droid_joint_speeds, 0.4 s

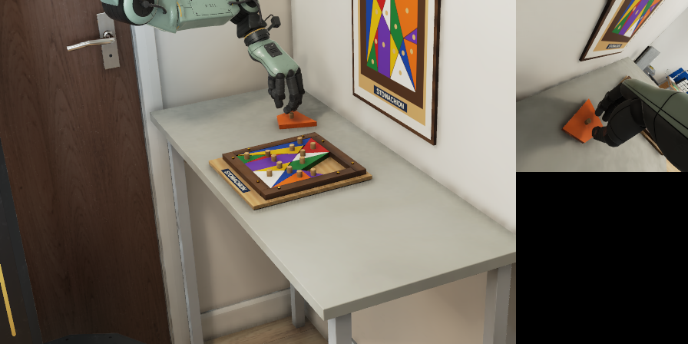R joints -16 28 53 -37 -86 99, 656 39 56, 0 0 -100, 20 -98 0, 22, tips 19 35 149, 31 77 150, 8 77 150, -14 49 80. Torso joints 802. Base. Camera -303 -1739 834, 40 81 -43, 88 -47 -6

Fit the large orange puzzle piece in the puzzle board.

[0.01, 0.13, -0.28, -0.01, 0.12, 0.08, 0.83, 0.000, 0.007, 0.000, 0.000, -0.006, 0.000, -0.001, -0.010, 0.000, 0.000, 0.000, 0.000, 0.000, 0.000, 0.000, 0.000]
